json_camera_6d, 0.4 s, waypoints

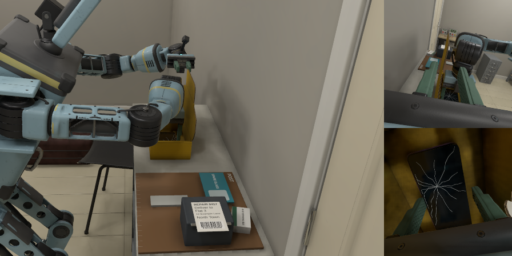R -94 38 1503, -9 89 44, -99 -2 -16, 77. L -32 -229 1565, 14 44 -88, -99 -1 -16, 34. Base. Camera 717, 8 -90 -43
{"right": {"position": [-0.094, 0.038, 1.503], "rotation": [0.134, 0.454, -0.881, -0.987, -0.023, -0.162], "gripper": 0.077}, "left": {"position": [-0.032, -0.229, 1.565], "rotation": [0.078, -0.896, -0.437, -0.987, -0.006, -0.163], "gripper": 0.034}, "base": [0.000, 0.000, 0.000]}

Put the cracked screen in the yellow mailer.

{"right": {"position": [-0.092, 0.023, 1.493], "rotation": [0.133, 0.454, -0.881, -0.986, -0.029, -0.164], "gripper": 0.077}, "left": {"position": [-0.031, -0.228, 1.565], "rotation": [0.079, -0.896, -0.437, -0.987, -0.007, -0.163], "gripper": 0.034}, "base": [0.000, 0.000, 0.000]}
